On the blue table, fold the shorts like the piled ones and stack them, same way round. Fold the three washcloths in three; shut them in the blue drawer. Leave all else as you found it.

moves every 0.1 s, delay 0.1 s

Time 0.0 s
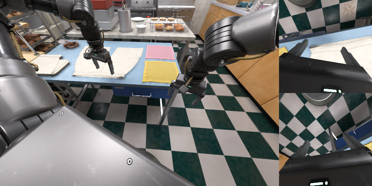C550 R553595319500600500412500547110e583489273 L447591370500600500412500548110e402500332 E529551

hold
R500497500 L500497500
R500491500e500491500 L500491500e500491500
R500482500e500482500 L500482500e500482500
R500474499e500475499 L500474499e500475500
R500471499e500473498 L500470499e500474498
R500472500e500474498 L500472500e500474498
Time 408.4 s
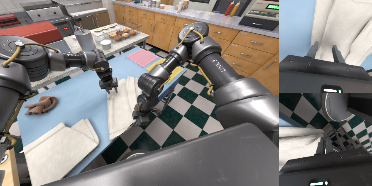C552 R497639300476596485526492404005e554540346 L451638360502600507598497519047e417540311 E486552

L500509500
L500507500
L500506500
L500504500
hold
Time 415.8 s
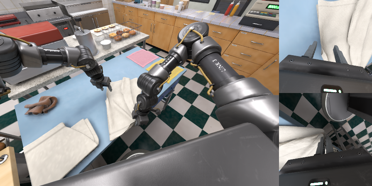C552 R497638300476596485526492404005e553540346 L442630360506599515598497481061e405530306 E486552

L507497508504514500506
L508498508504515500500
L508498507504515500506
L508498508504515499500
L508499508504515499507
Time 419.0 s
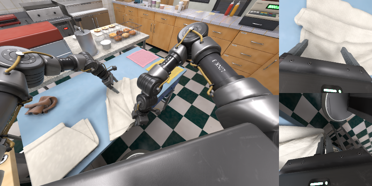C552 R496638300476596485526492404005e553540346 L458636373542590510522501402110e409545310 E486552

L501507501499501501500
L502513502499502501500
L504515502499503502500
L505512502499503502500
L507506502
L509503501500501499500e505511501
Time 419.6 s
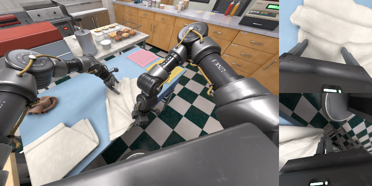C552 R497639300476596485526492404005e553540346 L460641374541591507518500402110e416549312 E486552

L512500502501500497500e502508501
L514500503e505509502
L517499504500501498500e511504503
L519500503500501497500e511505502
L519499504501501497500e510505502
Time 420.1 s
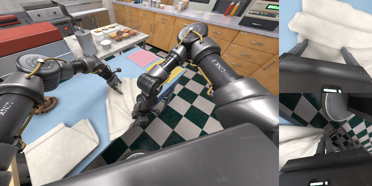C552 R497637300476596485526492404005e553539346 L467640375544590507517499402110e419551312 E486552

L518498504501500497500e510503502
L518501502500501497500e512507503
L518498504501501496500
L518499503501501496500
L518498503501501496500
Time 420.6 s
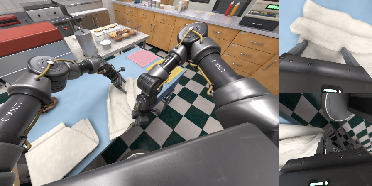C552 R496639300476596485526492404005e553540346 L476641377549587508516500401110e423555313 E486552

L518497503500501496500
L518497503500500496500
L518498503501500496500
L518498503501501496500
L516498503501501497500
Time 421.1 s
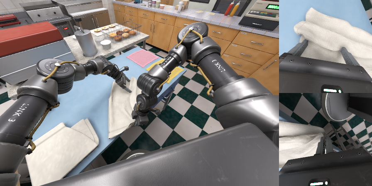C552 R496639300476596485526492404005e553540346 L484640379554584508516500401110e428557314 E486552

L516498503500500497500
L516499503501500497500
L516499503501500496500
L516499503
L516499502500500497500
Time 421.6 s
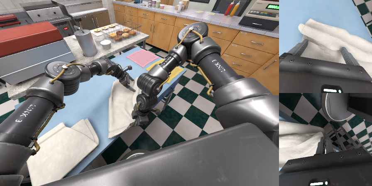C552 R496639300476596485526492404005e553540346 L491639380559580509515500401110e433560314 E486552

L517499502500500497500
L515499502501500496500
L510499502
L503499501
hold
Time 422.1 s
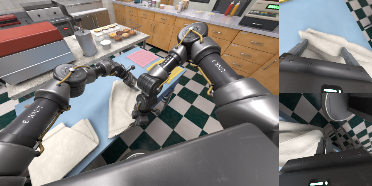C552 R496639300476596485526492404005e553540346 L498639381563577509515500401110e437562314 E486552

hold
hold
L499494500499495502490
L498488499499490503490
L497483498499488504490
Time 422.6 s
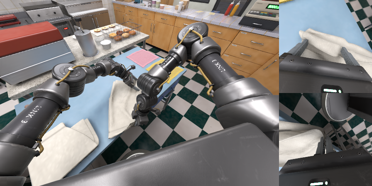C552 R496639300476596485526491404005e553540346 L497637381560579512521499402102e434559314 E486552

L497484497499488504488
L497486498499488505500
L498490499498487505494
L498494499497486503500
L498497498495485500495
